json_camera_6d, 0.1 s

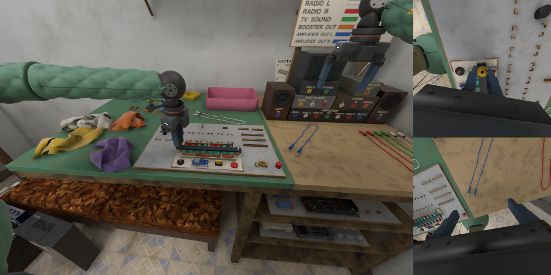R 437 -169 493, 0 82 57, 98 12 -17, 110. L -107 14 583, 0 82 57, 37 -53 76, 22. Base. Camera 1232, 0 -82 -57
{"right": {"position": [0.437, -0.169, 0.493], "rotation": [0.206, -0.560, 0.803, 0.979, 0.116, -0.170], "gripper": 0.110}, "left": {"position": [-0.107, 0.014, 0.583], "rotation": [-0.927, -0.215, 0.306, 0.374, -0.533, 0.759], "gripper": 0.022}, "base": [0.000, 0.000, 0.000]}

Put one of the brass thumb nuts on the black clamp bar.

{"right": {"position": [0.437, -0.169, 0.493], "rotation": [0.206, -0.559, 0.803, 0.979, 0.117, -0.170], "gripper": 0.110}, "left": {"position": [-0.107, 0.018, 0.586], "rotation": [-0.927, -0.215, 0.306, 0.374, -0.533, 0.759], "gripper": 0.000}, "base": [0.000, 0.000, 0.000]}
